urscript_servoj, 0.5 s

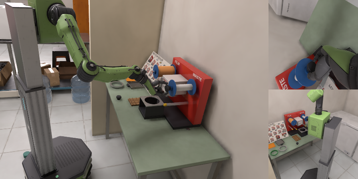R joints -7 50 91 -47 -147, 510 -580 265, 92 -39 0, -17 -40 -90, 26, tips 15 19 124, 15 74 125, 6 44 65, -10 42 58. Torso joints 822. Base. Camera -342 -1272 775, 59 68 -44, 78 -62 8
servoj([-0.1155, 0.8693, 1.5799, -0.8160, -2.5577])
rq_move(187)
set_thumb([0.015, 0.019, 0.124])
set_index([0.015, 0.074, 0.125])
set_middle([0.006, 0.044, 0.065])
set_ring([-0.010, 0.042, 0.058])
set_torso([0.822])
set_base([0.000, 0.000, 0.0000])

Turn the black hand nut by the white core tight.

servoj([-0.1154, 0.8681, 1.5798, -0.8164, -2.5583])
rq_move(234)
set_thumb([-0.002, 0.032, 0.125])
set_index([0.031, 0.062, 0.124])
set_middle([0.006, 0.044, 0.068])
set_ring([-0.010, 0.041, 0.061])
